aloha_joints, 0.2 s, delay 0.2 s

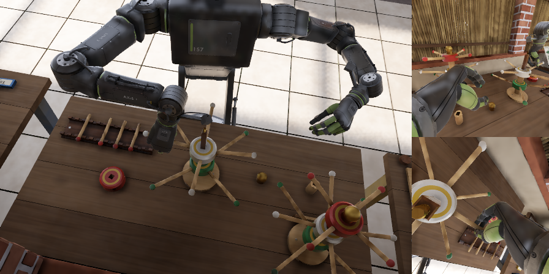R joints 92 35 -90 112 84 -102 85, 386 -136 219, -52 -9 -85, 84 -25 -48, 7, tips 14 36 125, 24 58 126, 6 58 125, -10 43 55, -22 42 50. L joints -43 56 50 116 128 -56 -21, 335 340 262, 11 -73 -68, -90 22 -38, 30, tips 15 -24 125, 24 -69 126, 6 -69 125, -10 -40 66, -21 -39 60. Torso joints 426. Base. Camera 893 -44 1073, -52 3 -85, -2 100 5
[-0.758, 0.981, 0.865, 2.032, 2.236, -0.985, -0.374, 0.32, 0.015, -0.024, 0.125, 0.024, -0.069, 0.126, 0.006, -0.069, 0.125, -0.010, -0.040, 0.066, -0.021, -0.039, 0.060, 1.613, 0.619, -1.575, 1.959, 1.467, -1.778, 1.486, 0.08, 0.014, 0.036, 0.125, 0.024, 0.058, 0.126, 0.006, 0.058, 0.125, -0.010, 0.043, 0.055, -0.022, 0.042, 0.050, 0.426, 0.000, 0.000, 0.000]

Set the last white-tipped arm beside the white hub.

[-0.759, 0.981, 0.866, 2.032, 2.235, -0.985, -0.374, 0.32, 0.015, -0.024, 0.125, 0.024, -0.069, 0.126, 0.006, -0.069, 0.125, -0.010, -0.040, 0.066, -0.021, -0.039, 0.059, 1.612, 0.626, -1.574, 1.964, 1.466, -1.777, 1.484, 0.00, 0.016, 0.050, 0.120, 0.022, 0.051, 0.123, 0.006, 0.053, 0.123, -0.010, 0.042, 0.056, -0.022, 0.042, 0.050, 0.426, 0.000, 0.000, 0.000]
